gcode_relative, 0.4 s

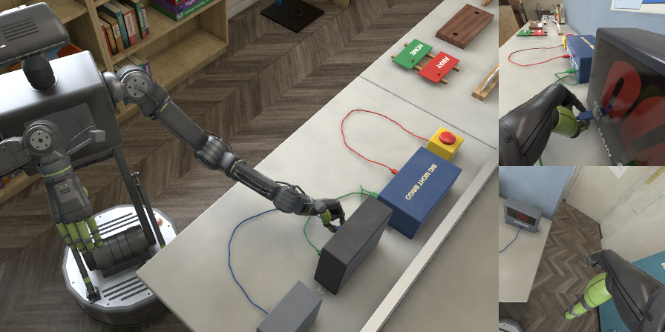R 427 -10 389, 0 0 -100, 100 0 0, 96, tips 15 -12 123, 21 106 124, 4 106 125, -13 107 122, -28 104 102. L 547 642 50, 58 23 -78, 36 -93 -1, 5, tips 14 -33 124, 16 -60 125, 7 -45 62, -10 -43 56, -22 -42 51. Base. Camera 1053 70 1279, -54 28 -79, 45 89 0

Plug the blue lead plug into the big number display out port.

T2 G91 G1 X9.7 Y-2.9 Z0.1 A3.4 B-9.8 C-0.4 S0.0
T2 M100 (thumb) 3.1 -17.4 -11.1
T2 M100 (index) 5.0 17.4 -12.2
T2 M100 (ring) 0.3 -0.6 0.2
T2 M100 (little) -0.4 0.0 1.0
